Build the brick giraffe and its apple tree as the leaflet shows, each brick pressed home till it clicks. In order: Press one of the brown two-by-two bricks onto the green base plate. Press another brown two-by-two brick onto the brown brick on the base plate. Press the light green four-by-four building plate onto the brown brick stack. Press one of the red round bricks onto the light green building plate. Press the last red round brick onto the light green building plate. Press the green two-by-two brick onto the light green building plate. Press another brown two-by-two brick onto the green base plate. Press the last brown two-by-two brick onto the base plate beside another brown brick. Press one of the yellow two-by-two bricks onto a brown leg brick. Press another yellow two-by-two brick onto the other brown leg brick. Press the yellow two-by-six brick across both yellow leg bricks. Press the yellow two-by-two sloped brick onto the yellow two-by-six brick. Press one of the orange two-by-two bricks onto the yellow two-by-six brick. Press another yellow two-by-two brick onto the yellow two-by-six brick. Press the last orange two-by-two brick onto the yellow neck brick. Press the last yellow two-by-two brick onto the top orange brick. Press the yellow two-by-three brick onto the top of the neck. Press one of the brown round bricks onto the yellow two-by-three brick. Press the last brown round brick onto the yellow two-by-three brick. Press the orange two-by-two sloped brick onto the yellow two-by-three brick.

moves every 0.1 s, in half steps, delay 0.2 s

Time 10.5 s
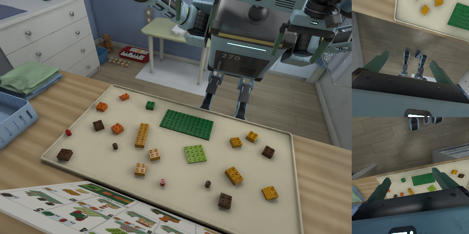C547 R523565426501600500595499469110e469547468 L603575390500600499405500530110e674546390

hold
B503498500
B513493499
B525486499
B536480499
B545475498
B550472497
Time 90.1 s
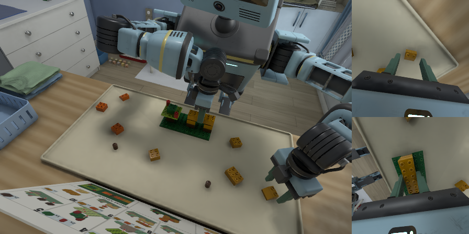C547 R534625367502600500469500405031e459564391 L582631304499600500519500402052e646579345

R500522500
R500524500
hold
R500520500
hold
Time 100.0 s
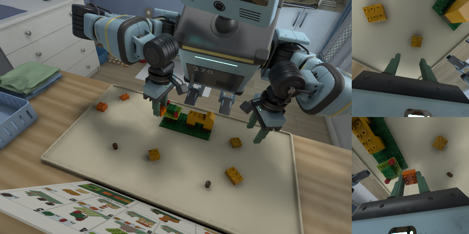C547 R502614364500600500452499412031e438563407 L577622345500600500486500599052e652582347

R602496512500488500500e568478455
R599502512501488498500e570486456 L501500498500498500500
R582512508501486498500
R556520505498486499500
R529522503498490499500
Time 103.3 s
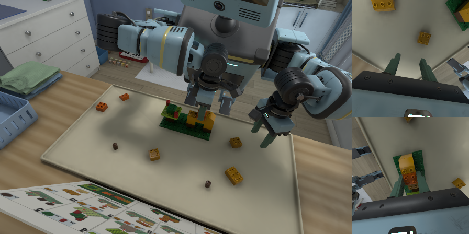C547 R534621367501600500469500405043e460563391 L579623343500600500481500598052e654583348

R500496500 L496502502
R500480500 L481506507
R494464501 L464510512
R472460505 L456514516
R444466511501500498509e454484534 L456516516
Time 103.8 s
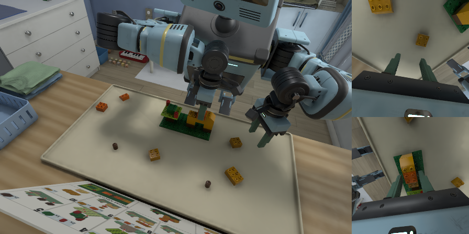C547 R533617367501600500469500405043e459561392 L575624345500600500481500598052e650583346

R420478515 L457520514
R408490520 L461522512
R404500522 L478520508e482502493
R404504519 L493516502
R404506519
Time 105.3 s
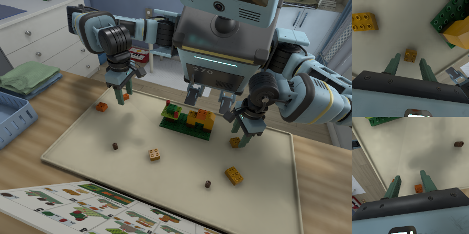C547 R459620382501600500469500405052e414576445 L565631348500600500481500598052e640585342

R414532517
R432536514
R453536510
R476526504
R492516501
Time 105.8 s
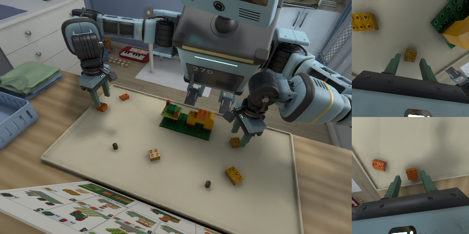C547 R438629386501600500469500405052e412583459 L565631348500600500481500598052e640585342

R500508500
hold
hold
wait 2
L500514500498500499494
L500526500
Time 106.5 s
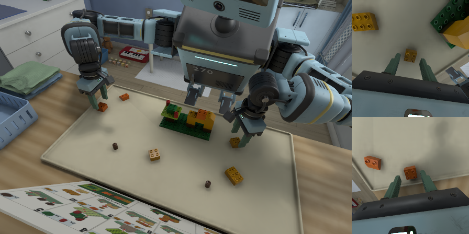C547 R437631386500600500469500405052e412584459 L565631348500600500481500598052e640585342

L500528500
L500522500500500500494
L500514500
L498508499
hold
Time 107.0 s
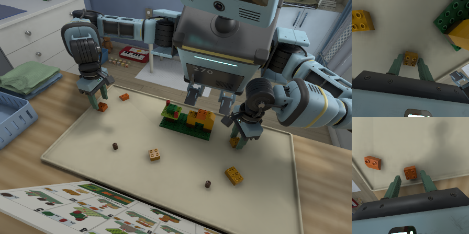C547 R437631386500600500469500405052e412584459 L565636348500600499482501598040e640588342

L500502500
L500500500500500500460
hold
hold
hold
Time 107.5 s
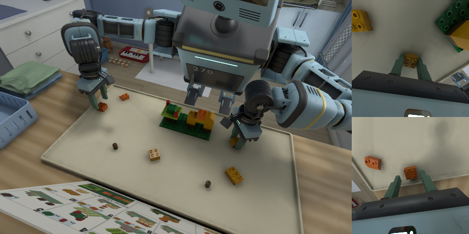C547 R437631386500600500469500405052e412584459 L565637348500600499482501598031e640589342

hold
L500492500
L499482502
L489466507500504500500
L478450511500510500500
L466436516500514500500
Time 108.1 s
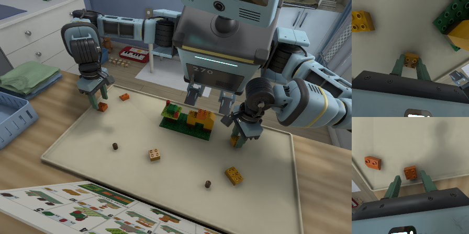C547 R437631386500600500469500405052e412584459 L564633349500600499483501598031e639587341

L455428523500514500500e450452492
L450428526500516500500
L447430526500516500500
L446434528500516500500e438448503
L443436528502516501500e441432511
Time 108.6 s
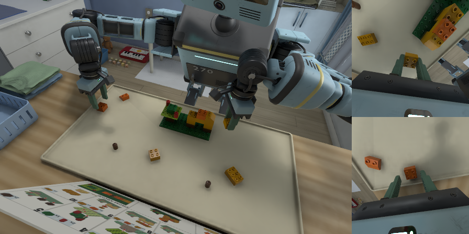C547 R437631386500600500469500405052e412583459 L552614355500600499497501600031e624575340

L439442533502516501500
L435450535500516500500
L429474535500518500500
L428500537500516500500
L443536528500516500500e444512505
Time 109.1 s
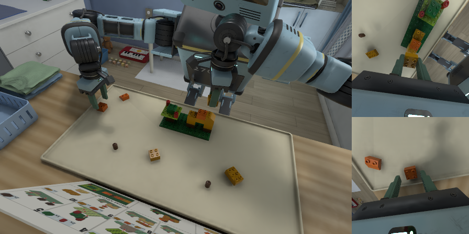C547 R437631386500600500469500405052e412584459 L534600364500600500513500599031e605563343

L462566518502516501500e468528497
L481572507500516503500
L492560504499516502500
L499542502500512500500
L500524500500508500500
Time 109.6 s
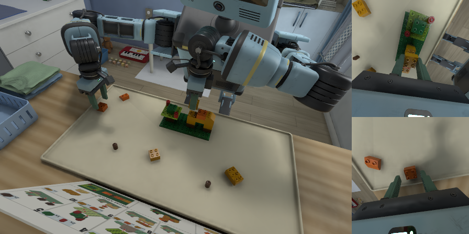C547 R437631386500600500469500405052e412584459 L524615368500600500528500596031e596570343

L501512498
hold
hold
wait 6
L501504498
L504508498
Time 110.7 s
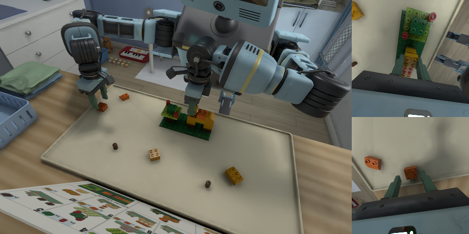C547 R437631386500600500469500405052e412584459 L525618368500600500531500595031e596572342

L504510498
L503508500498500499500
L500506500
L498504499
L500506500
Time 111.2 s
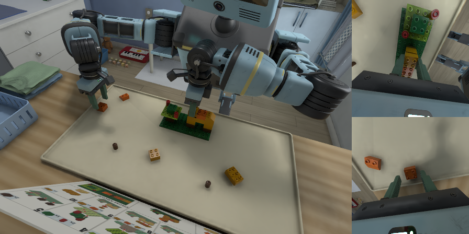C547 R437631386500600500469500405052e412584459 L525620368501600499531501595031e596573342

L500510500
L500514500
L500518500
hold
L501514498
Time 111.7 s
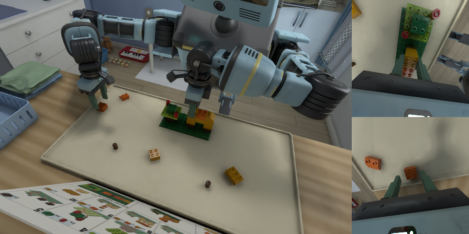C547 R437631386500600500469500405052e412584459 L525621368500600499531501595031e596573341

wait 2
R498512499502500501494 L500508500
R497524497 L500502500500500500512
R500526497 L500500500
R500522500500500500494
R500514500
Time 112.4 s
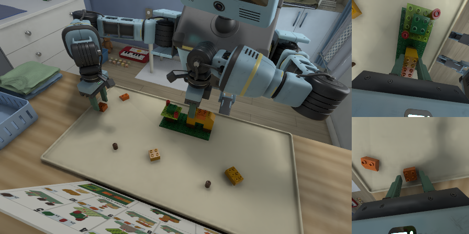C547 R437635386500600500469500405046e412585459 L525621368500600499531501595043e596574341

R500508500
R500504500
hold
R500500500500500500460
hold
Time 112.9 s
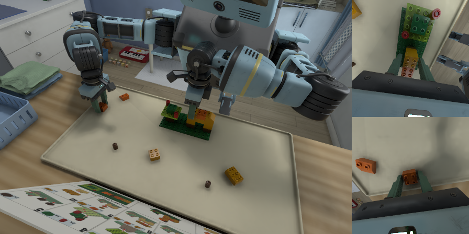C547 R437637386500600500469500405040e412586459 L525621368500600499531501595043e596574341

hold
hold
L500496500
R500492500 L502480501
R503484500 L503462500
R518472497e500484490 L507448488500508500500
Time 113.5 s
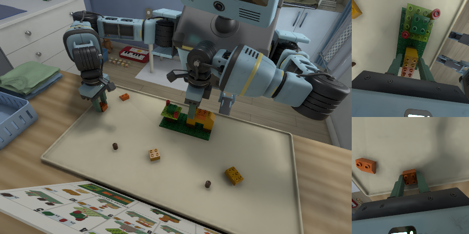C547 R437637386500600500469500405031e412585459 L525619368500600499531501595043e596573342

R539462493e502478478 L517446473501516498509e510484503
R564458488 L532466446500522500500e544492494
R581460484 L545492423502526501500e560504490
R593460481 L550506414502528501500
R599466481 L552518416500530500500
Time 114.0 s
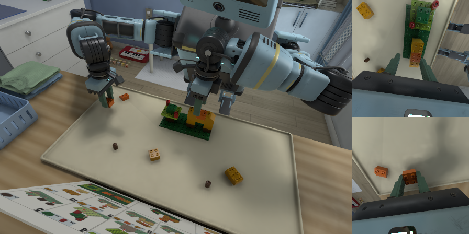C547 R450627383500600500469500405031e413580451 L532609357500600499546500589052e605569341

R599470481 L550524417500530500500
R599472481e531466422 L549528416499528502500
R599474481e536460426 L549532419499528502500
R602474480 L548536420500530500500
R602476480499500502500 L547542422500530500500
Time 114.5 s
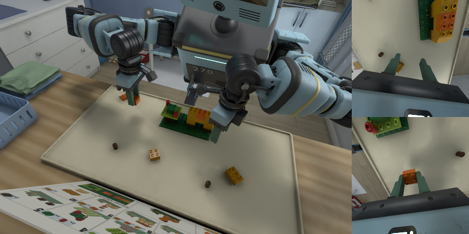C547 R477618378500600501469501405031e420571430 L546616334500600500568500573052e620578339

R600480479 L541546428499528502500
R602480480498500499500e564468429 L533548444499528502500e526518503
R602482480e569468432 L522544464497528500500e517516501
R601486482e572472438 L511530483497522500500
R601490482 L504520495500512500500
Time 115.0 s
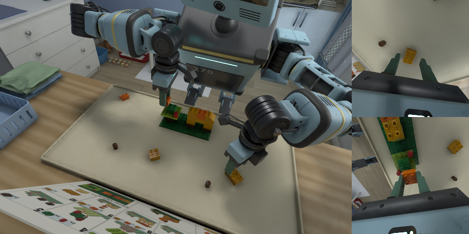C547 R506613373500600500469500405031e437562408 L556628317500600500586500551052e628585339

R584494484 L500508500
R561500488
R534510494
R513514497
R501510498
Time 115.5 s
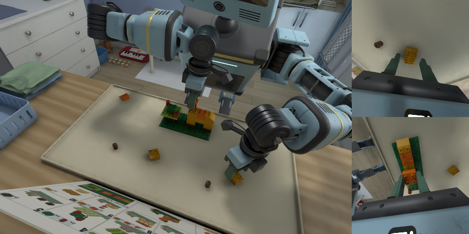C547 R526612369500600500469500405031e453559396 L557631316500600500588500547052e629586339

R500504500
R500502500
hold
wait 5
R501504498
R501508498500500497500
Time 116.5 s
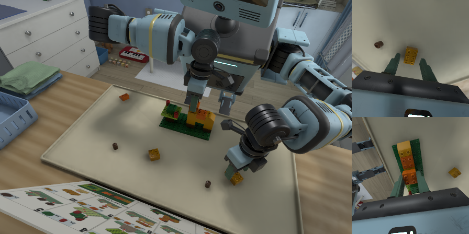C547 R526614369500600500469500405031e453560396 L557631316500600500588500547052e629586339

R500510500
R497508500
R497506500
R499504502
R499506502
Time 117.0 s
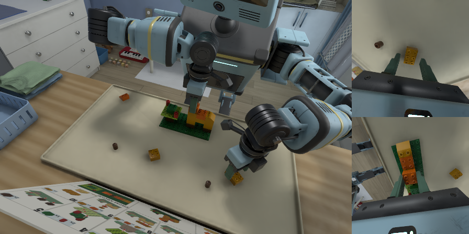C547 R526616369501600500469501405031e452561396 L557631316500600500588500547052e629586339

R500510500
R500514500
R500518500
hold
R500514500
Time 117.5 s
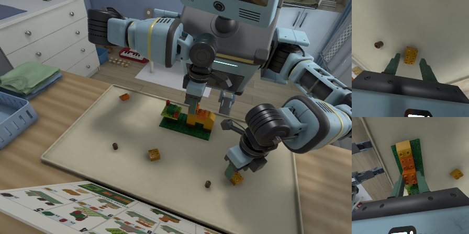C547 R526617369501600500469500405031e452562396 L557631317500600500588500547052e629586339

hold
hold
R500506500
R500500500500500500512
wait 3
R500496500
R500480500
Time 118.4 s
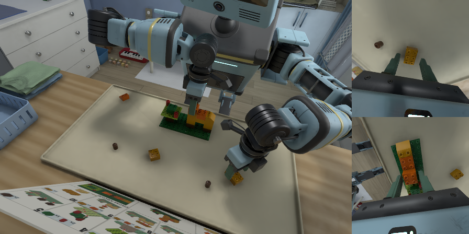C547 R526617369501600500469500405043e452562396 L557631316500600500588500547052e629586339

R500460497e504476508
R490444490500492500500e504472511
R479442478500484500509
R459468456502478501500
R443500434500474500500
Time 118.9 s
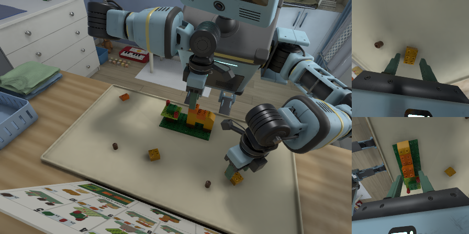C547 R524606367501600500475500403045e452557398 L557631317500600500588500547052e629586339

R436530429500472500500
R438544431500472500500
R441554433500472500500e485538496
R443560434499472502500e492532494
R444562438499472502500e495538491
